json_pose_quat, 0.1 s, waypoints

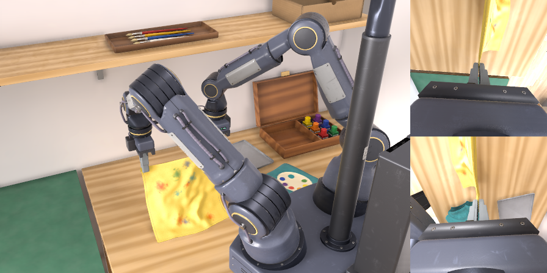R 443 10 224, -1 0 -100, 96 -27 -1, 2. L 512 236 218, -1 0 -100, -96 27 1, 2. Base. Camera -443 749 962, 68 -53 -51, -63 -78 -2
{"right": {"position": [0.443, 0.010, 0.224], "rotation": [0.001, -0.797, -0.604, 0.002], "gripper": 0.002}, "left": {"position": [0.512, 0.236, 0.218], "rotation": [0.002, 0.603, -0.798, -0.002], "gripper": 0.002}, "base": [0.000, 0.000, 0.000]}

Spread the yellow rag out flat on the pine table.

{"right": {"position": [0.508, -0.004, 0.164], "rotation": [0.001, -0.781, -0.625, -0.001], "gripper": 0.000}, "left": {"position": [0.578, 0.222, 0.158], "rotation": [-0.001, 0.601, -0.799, 0.000], "gripper": 0.000}, "base": [0.001, 0.000, -0.001]}
